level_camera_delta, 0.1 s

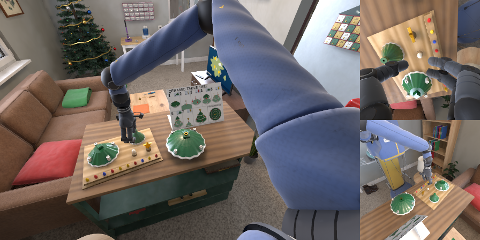R -265 614 577, 1 100 -1, 2 -1 -100, 42, tips 0 -38 163, 15 26 161, -15 26 161. Camera 785, 0 65 76, 100 0 0

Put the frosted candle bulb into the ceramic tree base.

R486549502501490501492t500508495i500499500m500499500
